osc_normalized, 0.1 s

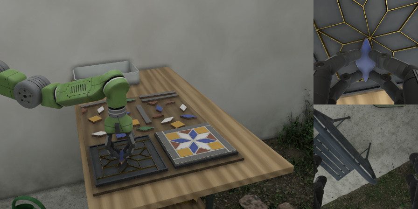R 446 -268 137, 0 0 -100, 0 100 0, 126, tips 18 -74 147, 18 74 147, -18 74 147, -18 -74 147. L 615 245 66, -1 0 -100, 92 38 -1, 9, tips 19 11 145, 18 -14 146, -18 -12 145, -18 13 146. Base. Camera 1051 -509 630, -33 85 -41, 94 35 -5

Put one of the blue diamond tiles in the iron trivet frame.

[0.001, -0.002, -0.001, 0.000, 0.000, 0.000, -1.00, 0.000, 0.000, 0.000, 0.000, 0.000, 0.000, 0.000, 0.000, 0.000, 0.000, 0.000, 0.000, 0.018, -0.013, -0.005, 0.000, -0.006, -0.058, 0.99, 0.000, 0.000, 0.006, 0.000, 0.000, 0.000, 0.000, 0.000, 0.006, 0.000, 0.000, 0.000, 0.000, 0.000, 0.000]
